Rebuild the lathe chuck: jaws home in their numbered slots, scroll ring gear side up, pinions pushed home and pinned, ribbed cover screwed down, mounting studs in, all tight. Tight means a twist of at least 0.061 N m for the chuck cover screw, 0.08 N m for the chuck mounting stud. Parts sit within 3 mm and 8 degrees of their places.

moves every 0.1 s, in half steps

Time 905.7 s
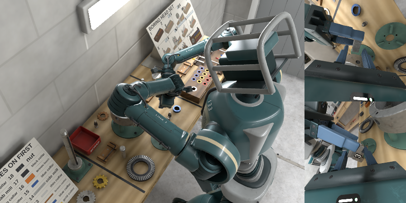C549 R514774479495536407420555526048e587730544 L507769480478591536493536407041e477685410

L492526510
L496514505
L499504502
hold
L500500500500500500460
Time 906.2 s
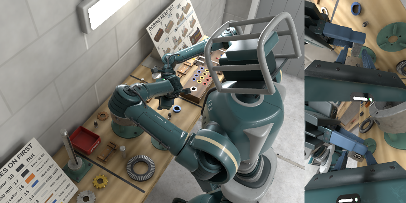C549 R514774479495536407420555526048e587730544 L506774482478591536493536407041e477687411

L500500500500500500460
L500500500500500500460
hold
hold
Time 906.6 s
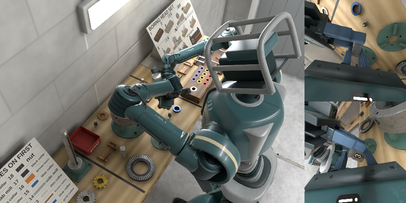C549 R514774479495536407420555526048e587730544 L506774482478590536493536407020e477687411

hold
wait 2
R500500500500500500515
hold
hold
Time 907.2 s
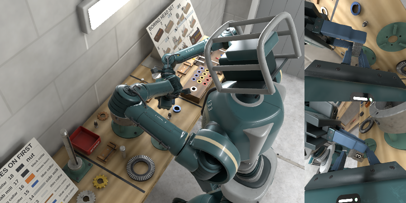C549 R514774479495536407420555526062e587730544 L506774482478591536493536407020e477688411

hold
R501496511
R501490528
R508484540506500500500
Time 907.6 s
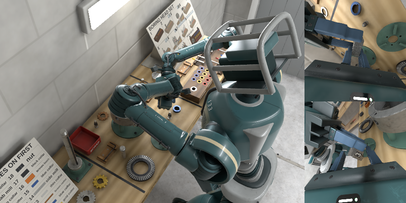C549 R514773482495536407420555526063e588729544 L506774482478591536493536407020e477688411

R518480546518502497500
R534478549533502496500
R552478547551502494500
R565478547564502492500 L497496491499506502500
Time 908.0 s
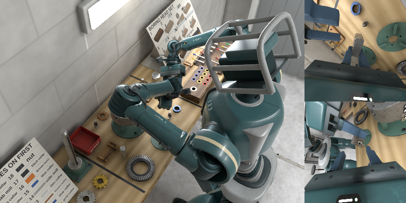C549 R521768493495558419423549540063e597719547 L506774482478591536493536407020e477688411

R568476548570502494500 L487496470497514508500
R571476551572504492500 L472494446494526513500e487472456
R571476551572504492500 L457490427490538518500e484460434
R568476550570504494500 L441486413484546522500e482458416
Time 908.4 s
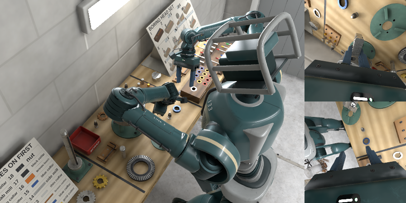C549 R535763502497589454426529561063e611709546 L502773474477590537477531408020e475682402

R559478543561504495500 L427484408482548523500e485456404
R546484534548504495500 L414480417482546522500e489464395
R532490523534502494500 L403476430482542517500e480498382
R519494513520500496500 L392476449481534513500e475536386
